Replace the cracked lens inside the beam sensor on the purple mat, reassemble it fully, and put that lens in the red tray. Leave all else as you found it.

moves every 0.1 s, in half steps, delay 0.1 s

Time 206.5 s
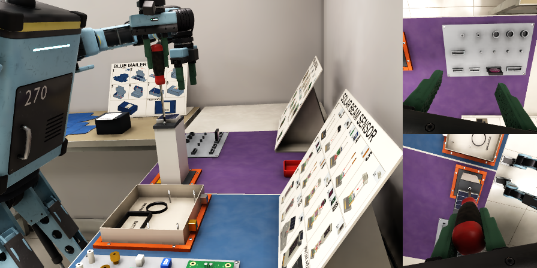C516 R473527499500600502404500473029e423449444 L486554575500600500545500589076e445505639

R500500500
R500490500500498500500e504502492
R500486500500466500500e524528467
R500490500500424498500e538546456
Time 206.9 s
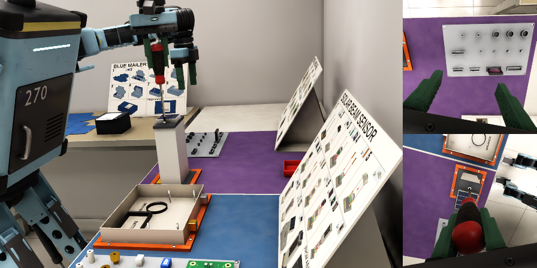C516 R473526499500600502404500473029e424449443 L486554575500600500545500589076e445505639

R500498498500402500500
R500494500500396500500
R500498500500394500500
R500500500500394500500
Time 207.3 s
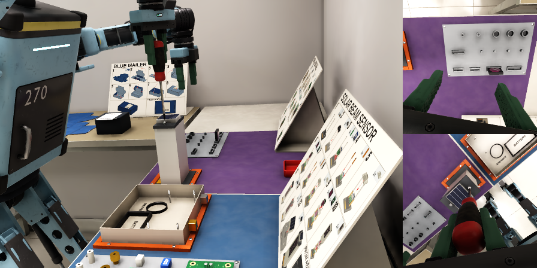C516 R473525499499600501442500418029e431458436 L486554574500600500545500589076e445505639

R500500500500396500500e517528489
R500500500500396500500
R500500500500394500500
R500500500502394500500e514524491
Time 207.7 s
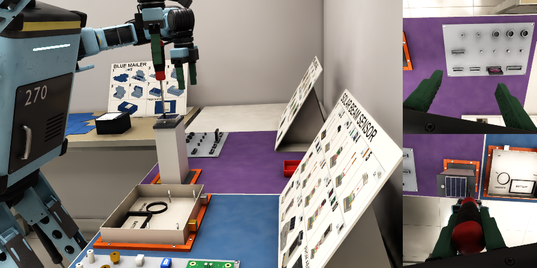C516 R473524499498600500509500400029e435465433 L486554575500600500545500589076e445505639

R500500498502396500500
R500500498500394498500
R500502500500396500500e510520498
R500500502500400500500e504508500
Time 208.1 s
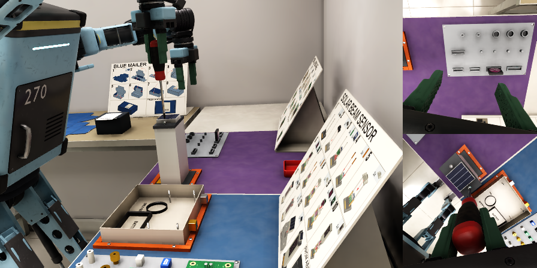C516 R473524499499600499578500438029e438471431 L486554575500600500545500589076e445505639

R500500500500398500500
R500498500500394500500
R500500500500394500500
R500500500500396500500e508518498
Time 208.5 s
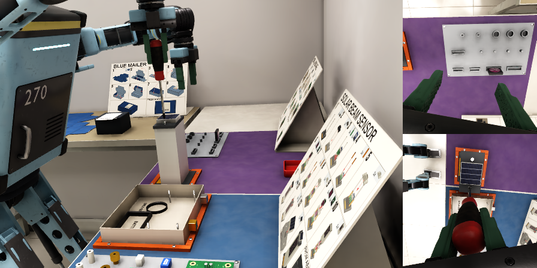C516 R473524499500600498599500512029e440475431 L486554575500600500545500589076e445505639

R500500500500396500500
R500500502500394498500
R500502500500394498500
R500502500500394500500e506518496
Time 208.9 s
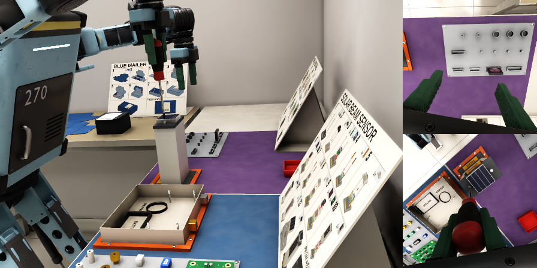C516 R473525499502600499552500585029e442479430 L486554575500600500545500589076e445505639

R500502500500394500500
R500502500500394500500
R500504500500422500500
R502506500498466500500
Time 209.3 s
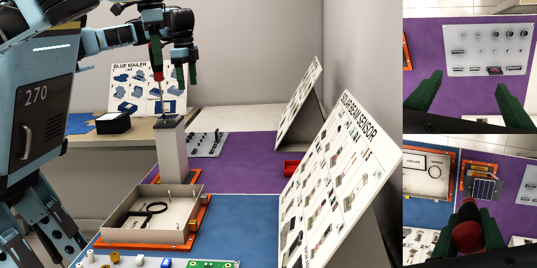C516 R473525499502600500484500599029e444484429 L486554575500600500545500589076e445505639

R500508500
R498510500500500500500
R500510500502528500500
R500508500500572500500
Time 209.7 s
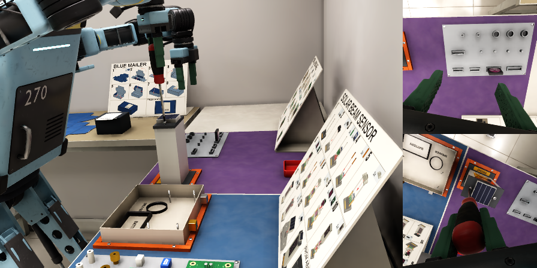C516 R473527499502600500460501591029e444486429 L486554575500600500545500589076e445505639

R500506500500598500500e494478504
R500506500500606500500
R500506500500608502500
R502506500500608502500
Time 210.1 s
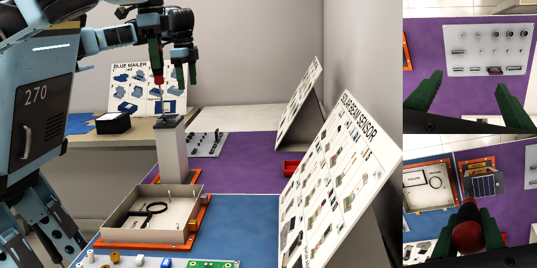C516 R473527499502600499523500597029e443482429 L486554575500600500545500589076e445505639

R500506500500606500500e492478502
R500504500500606500500
R500504500500606500500
R500506500500606500500
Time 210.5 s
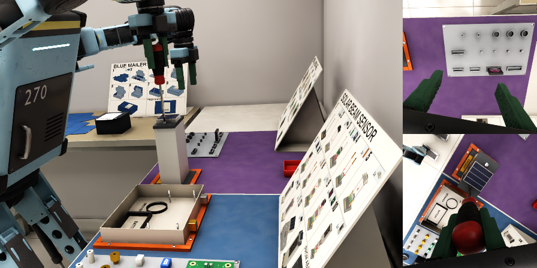C516 R473527499501600498581500558029e441478430 L486554575500600500545500589076e445505639

R500504500500606500500
R500504502500604500500
R500504502500604500500
R500504502500604500500
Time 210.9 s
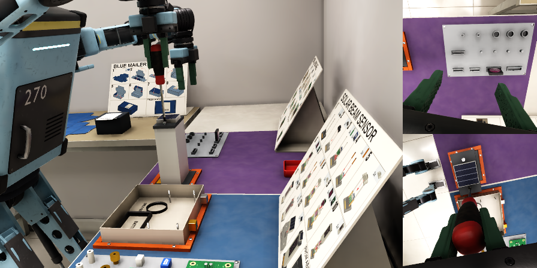C516 R473527499499600498598500482029e440474431 L486554575500600500545500589076e445505639

R500504502500606500500
R500504502500606500500
R500504502500606500500
R500506502500608500500e484470509
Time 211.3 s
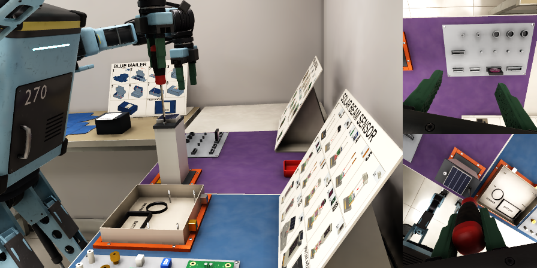C516 R473527499498600499548500412029e438470431 L486554575500600500545500589076e445505639

R500506502500606500500
R500506502500606500500
R502506502500606500500
R502506500500608500500
